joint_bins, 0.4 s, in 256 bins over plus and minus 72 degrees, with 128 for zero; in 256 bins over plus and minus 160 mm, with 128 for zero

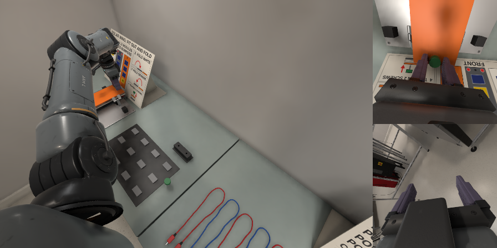R joints -55 56 -92 135 -72 -93 13, -417 -257 949, -78 -20 -59, 15 86 -49, 94. L joints 21 103 -80 41 -52 51 68, 52 891 874, 0 -1 -100, -33 94 -1, 33. Torso joints 335. Base. Head 72 52. Camera 184 72 1462, 20 59 -78, 95 -32 0

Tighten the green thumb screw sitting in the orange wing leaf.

128 128 128 128 128 128 128 255 129 128 127 129 128 127 128 44 128 128 128 128 128 128
